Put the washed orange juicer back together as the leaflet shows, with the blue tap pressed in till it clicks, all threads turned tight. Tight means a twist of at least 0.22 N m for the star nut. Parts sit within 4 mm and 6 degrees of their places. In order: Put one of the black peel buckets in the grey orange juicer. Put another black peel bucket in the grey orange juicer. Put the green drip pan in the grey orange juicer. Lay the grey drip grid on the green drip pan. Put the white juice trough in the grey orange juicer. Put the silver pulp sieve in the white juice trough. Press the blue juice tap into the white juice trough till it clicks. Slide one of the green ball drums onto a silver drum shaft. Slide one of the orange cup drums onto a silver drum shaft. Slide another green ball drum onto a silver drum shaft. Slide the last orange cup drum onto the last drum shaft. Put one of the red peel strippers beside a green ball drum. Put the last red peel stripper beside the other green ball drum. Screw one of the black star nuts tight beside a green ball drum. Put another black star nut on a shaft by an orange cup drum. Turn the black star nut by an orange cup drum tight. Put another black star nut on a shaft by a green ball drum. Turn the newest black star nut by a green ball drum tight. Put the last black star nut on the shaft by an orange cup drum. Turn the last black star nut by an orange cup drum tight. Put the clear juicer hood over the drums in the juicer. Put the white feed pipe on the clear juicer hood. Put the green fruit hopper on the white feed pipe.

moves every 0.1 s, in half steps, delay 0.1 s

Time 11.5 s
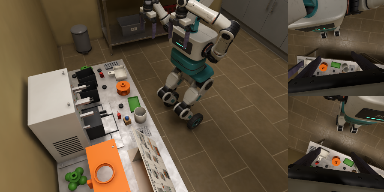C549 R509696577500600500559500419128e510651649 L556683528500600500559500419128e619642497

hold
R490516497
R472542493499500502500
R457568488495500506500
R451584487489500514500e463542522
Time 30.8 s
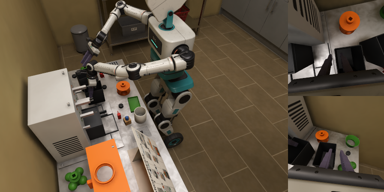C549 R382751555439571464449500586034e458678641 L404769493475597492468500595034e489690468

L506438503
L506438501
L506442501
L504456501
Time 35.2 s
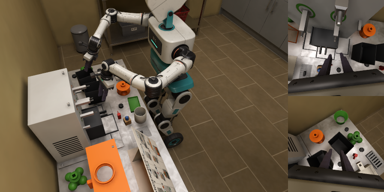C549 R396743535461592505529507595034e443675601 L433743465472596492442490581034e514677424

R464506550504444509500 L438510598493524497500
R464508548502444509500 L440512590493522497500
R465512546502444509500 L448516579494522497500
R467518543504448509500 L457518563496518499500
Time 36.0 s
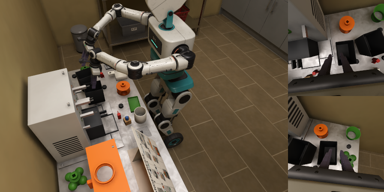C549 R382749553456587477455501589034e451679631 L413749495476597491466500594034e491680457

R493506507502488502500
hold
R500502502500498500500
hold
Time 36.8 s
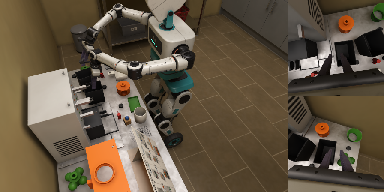C549 R381750555457586474447500585034e453680633 L413753497475597491467500594034e491681459

L498558512
L498556508
L497550506
L498540502
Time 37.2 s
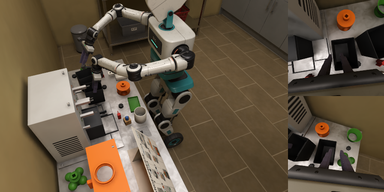C549 R381750554457587474447500585034e453680633 L412765499476597491467500594034e490688462

L498530500
L498518500
hold
hold
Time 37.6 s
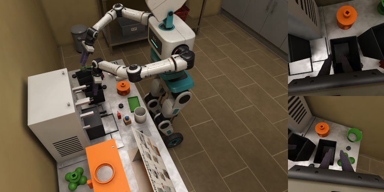C549 R381750554457586474447500585034e453680633 L412771499475597491466500594034e490691464

L500498500500500500466
hold
hold
hold
hold
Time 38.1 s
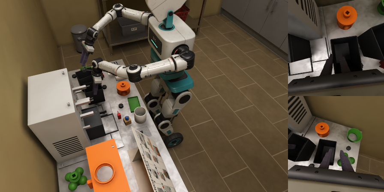C549 R381750554457586474447500585034e453680633 L412771498475597491466500594003e490691464

hold
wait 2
L500500500500500498532
hold
hold
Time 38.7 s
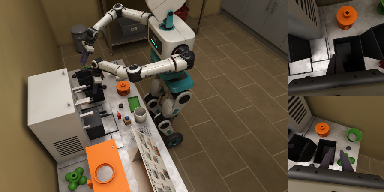C549 R381750554457586474447500585034e453680633 L412771499476597491466500594002e490691464

hold
hold
hold
L502488500
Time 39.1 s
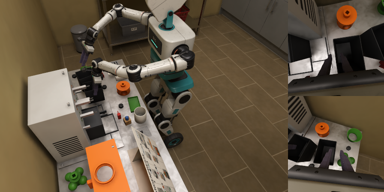C549 R381750554457586474447500585034e453680633 L412771499476597491466500594034e490691464

L504464501
L504444501
L504438503
L506440501500500500500
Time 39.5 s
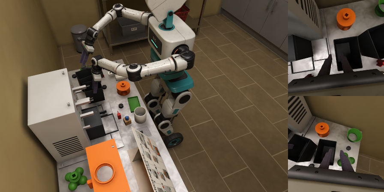C549 R381750554457586474447500585034e453680633 L413762499476597491467500594034e490686462

L506444501
L504454501
L504470503
L502484502
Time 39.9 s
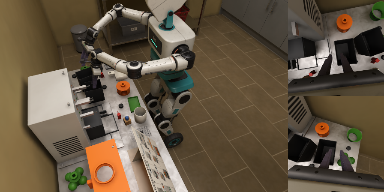C549 R381750554457586474447500585034e453680633 L414751499476597491467500594034e490681460

L500494500
hold
hold
hold
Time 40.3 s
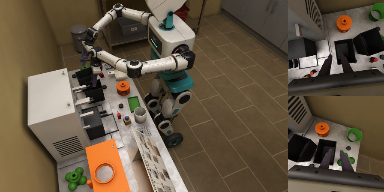C549 R381750554457587474447500585034e453680633 L414750500476597492467500594034e490680460

R506494491498514498500 L515490476502494500500
R514488480499530496500 L530480449504488503500
R521482467499542494500 L544478423505482505500
R523480464498550491500e476482446 L554482409507478503500
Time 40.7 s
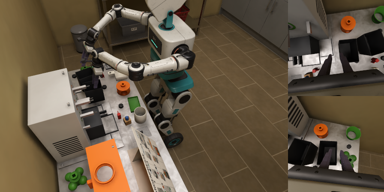C549 R384748551456588481465502594034e450679628 L419746490474596491459497591034e495678448

R526482460496556491500e475480438 L560488402509476504500
R530486459498558491500e477482430 L561492396509474504500
R531488457498558491500 L563496394507474503500
R531488457496558489500 L563498394507474503500
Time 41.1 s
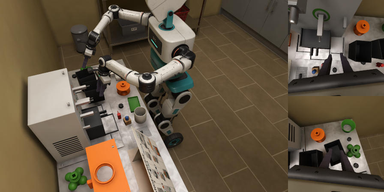C549 R390744542457590498507505600034e445675613 L433744467472596493443489581034e511678426

R533490457496560489500 L561498394507474505500
R535496458498560491500 L561502394507474503500e593500439
R535502456498558491500 L563504394507474503500
R534504454496558491500 L563504396507476503500
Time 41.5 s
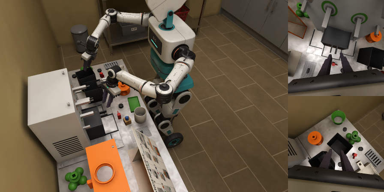C549 R396743533465593512545506589034e443674599 L445744447469595493430483570034e527678415

R535510454496558491500 L557504405507478503500
R535512456498556491500 L551504414506478503500
R532516459498552491500 L542504431504482503500
R528520463497548493500 L533504445504488503500
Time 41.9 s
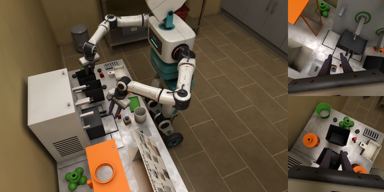C549 R405746522481596522582503558034e445677577 L458745425467594492420477555034e551680406

R520518471497538495500 L523502464504492501500
R516516479497530495500 L514502478502494500500
R511512488498520498500 L506500491
R506508491498512498500
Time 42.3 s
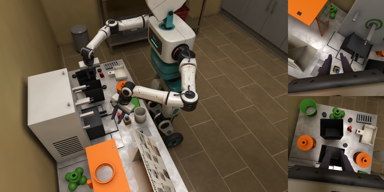C549 R409749517490596524593500536034e447680569 L462745419467594493417475550034e557681405

hold
hold
hold
R492494511502486502500 L483496525498506500500
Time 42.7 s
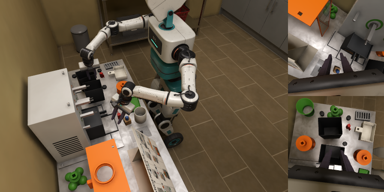C549 R409750517491597524594500534034e447681568 L461745419467594492417475551034e557681405

R483488523501470504500 L465492552496514497500
R475484534501458506500 L452490578493520495500
R470482541502450509500 L444492591493522495500
R469484545504446509500 L438494600493524497500
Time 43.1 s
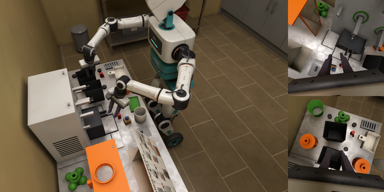C549 R404746523480596521580504560034e444678579 L452744435469595493424480562034e541680409

R468486547504444509500 L437496604493524497500
R468488547502442509500 L435498605491524494500e398476553
R468490547502442509500 L435500605491526494500
R468494547504444509500 L435500603493526495500
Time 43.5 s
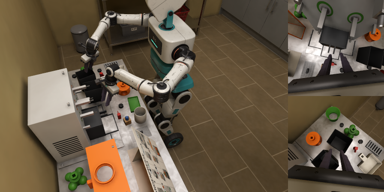C549 R397744534465593511546506589034e443676598 L437743458472596492437488577034e519677420

R469496545504444509500 L435504603493526495500
R469502543504442509500e513496580 L435508603493526497500
R469506543502442509500 L435510603493524497500
R470510541502442509500 L441514594493522497500
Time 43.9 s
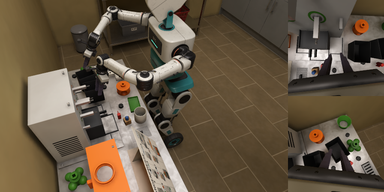C549 R391744542457591499509506599034e445675611 L425744478474596492450494587034e504677434

R470514539504444509500 L447516583494522497500
R473516535504448509500 L457518565496518499500
R478518530502452509500 L466518548496514499500
R481518523501460506500 L475516532498508502500
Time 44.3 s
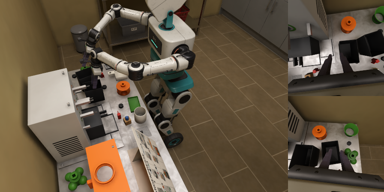C549 R384747551455587481464502593034e451679629 L414748496476597491465500594034e491680458

R486516518501470504500 L484512519500506502500
R490510510501480504500
R495506505502488502500
L500500500
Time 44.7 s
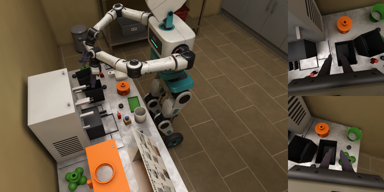C549 R382750554457586474449500586034e453680633 L412750498476597492467500594034e490681461

hold
R500500500500500500500
R500500500
E502502
E515514
E533532
E544542
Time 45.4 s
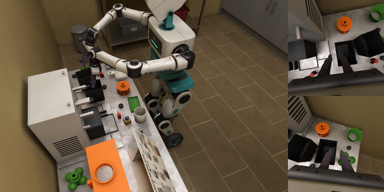C549 R382750554457586474448500586034e453680633 L412750498475597492467500594034e490681461

E537535
hold
hold
hold
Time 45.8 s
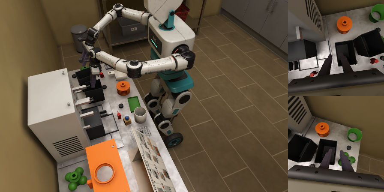C549 R382750554457586474448500586034e453680633 L412750498475597492467500594034e490681461

hold
hold
hold
L498532499
L494562500
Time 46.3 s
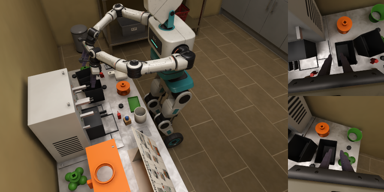C549 R382750554457586474448500586034e453680633 L412752498475597492467500594034e490682461

L494574500498498499500
L494570500
L496560500
L496546499
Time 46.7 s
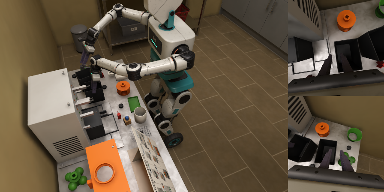C549 R382750554457586474448500586034e453680633 L410768498476597491466501594034e489690465

L497524497
hold
hold
L499500502500500500466
L500500500
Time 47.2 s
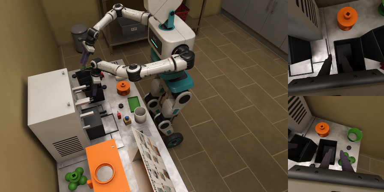C549 R382750554457586474448500586034e453680633 L410771498476597491466501594034e489692466

hold
hold
hold
hold
hold
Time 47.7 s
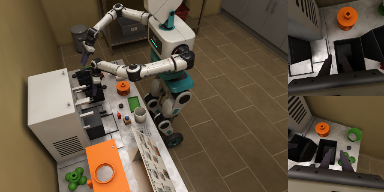C549 R382750554457586474448500586034e453680633 L410771498476597491466501594026e489692466

hold
hold
hold
L505474498
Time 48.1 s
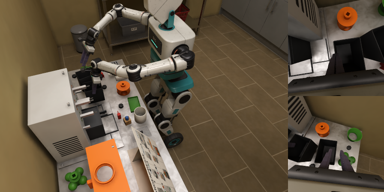C549 R382750554457586474448500586034e453680633 L410771498476597491466500594002e489692465

L517450496
L542436486
L568434475
L585436458
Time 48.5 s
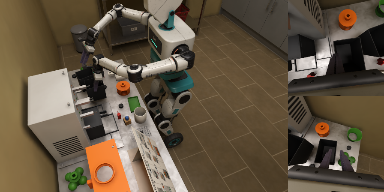C549 R382750554457586474448500586034e453680633 L419758495475596490466501594002e493684453

L595440445
L599446436501498498500
L599452429e570464409
L597458424
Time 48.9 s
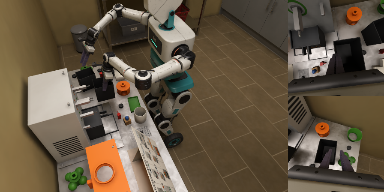C549 R382750554457586474448500586034e453680633 L437748484475596490466500594002e502678437

L592462418
L589466415
L587470410501498498500
L581476403
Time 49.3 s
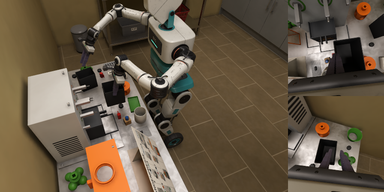C549 R382750554457586474448500586034e453681633 L459739463475596490465500594002e528673415

L577482397
L567490389e622502462
L556496385
L539508380
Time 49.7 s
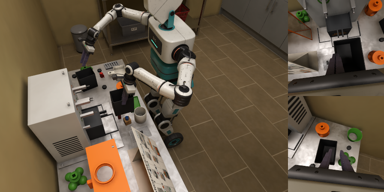C549 R382750554457586474448500586034e453680633 L474737439476597491465500594002e554675406

L518520378500498500500
L491532382
L466542390
L441552404
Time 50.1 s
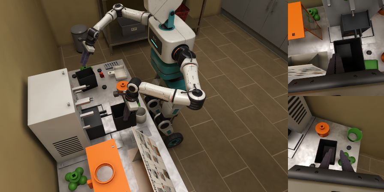C549 R382750554457586474448500586034e453680633 L473743414476597491465500593002e563678405

L423556418
L415554437499498502500e420512507
L417550454e417510514
L426540469
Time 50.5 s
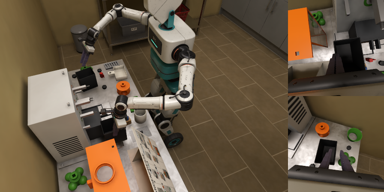C549 R382750554457586474448500586034e453680633 L458754400477597491464500593002e551681406

L441532481
L457520489
L474512496
L486504499
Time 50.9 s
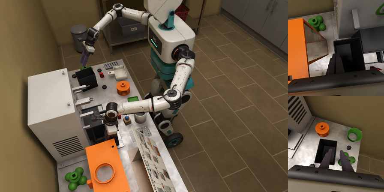C549 R382750554457586474448500586034e453680633 L447761395476597491464500593002e537684410

hold
hold
hold
hold
L479502505501500498500
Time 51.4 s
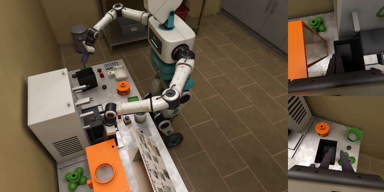C549 R382750554457586474448500586034e453680633 L446761395476597490464500593002e536684410

L459506505
L457514507
L469522503500500500500
L484520502500500500500
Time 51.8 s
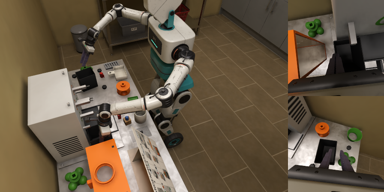C549 R382750554457586474448500586034e453680633 L438765396477597491464500593002e527686415

L496516500
L502512501
L504508501
L504506501
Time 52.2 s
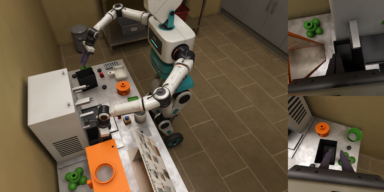C549 R382750554457586474448500586034e453680633 L438767396477597491464500593002e526688416

L502506501
hold
hold
L500500500500500500500
hold
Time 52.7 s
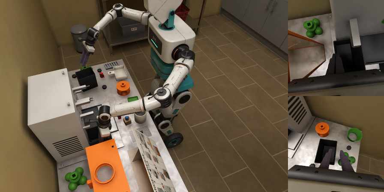C549 R382750554457586474448500586034e453680633 L438768396476597491464500593002e527688415

hold
hold
R496522499 L500500500500500500515
R491544496
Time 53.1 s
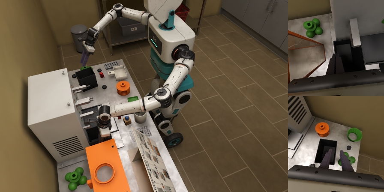C549 R382752554457586474448500586034e452681633 L438768396476597491464500593002e527688415

R489556496500498500500
R490556494
R491552494
R491546494
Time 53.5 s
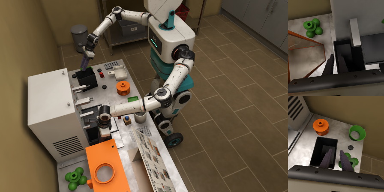C549 R380762553457587474448500585034e451685630 L438768396476597491464500593017e527688415

R493540497
R494532498
R496516499
hold
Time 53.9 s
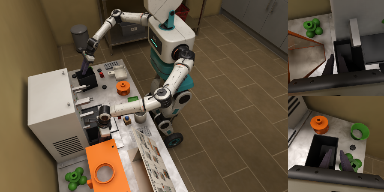C549 R378771552457587474448500585034e450689627 L438768396476597491464500593017e527688415

R500500500
R500500500500500500466
hold
hold
hold
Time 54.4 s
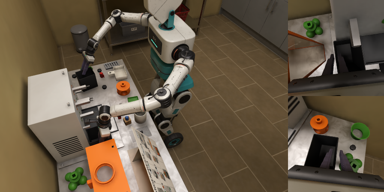C549 R378771552457587474448500585009e450689627 L438768396476597491464500593017e527688415

hold
hold
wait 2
R502476494 L506478502499500497500
R508452484500502500500 L509456504
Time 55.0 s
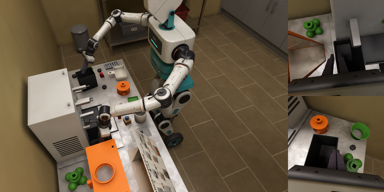C549 R378770552457587474448500585003e450688627 L438767396477597491464500593017e527687415

R524442456500504500500e490472483 L511442504501498498500
R541452428500506500500e484474466 L515444510504492501500
R554462407498508499500e480484451 L526454526507478505500
R560470397498508499500e478488435 L541466542510466508500
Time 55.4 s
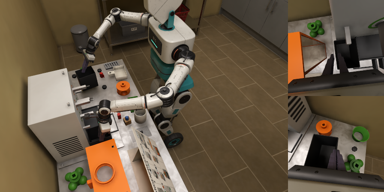C549 R383761543456587476450499587003e448684623 L441757398477597491461500592017e530683413

R563482394498506499500 L553474555513456510500
R563492389498506499500 L557480561517452511500
R561504389498508499500 L553480557517454511500
R555508388498508499500 L547480551513458510500
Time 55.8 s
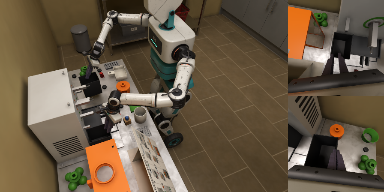C549 R398757517455587478456500590003e443684601 L453750410472596492432486572017e548680407

R546510394498506499500e501506395 L540484541510466506500
R538512403498506499500 L530486533509474506500
R527512420498506499500 L520490521507482503500
R516512438498504499500 L513494511506490502500
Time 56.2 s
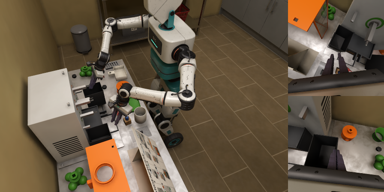C549 R408759495454587481461500592003e444686579 L460746419468594491418477553017e555680406

R509506456 L506498507502496501500
R504502474
R501500487
hold
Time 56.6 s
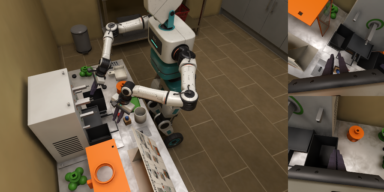C549 R409761486454587481462500593003e446688572 L462745420468594491417476550017e556680406

R500498500500502500500
hold
hold
hold
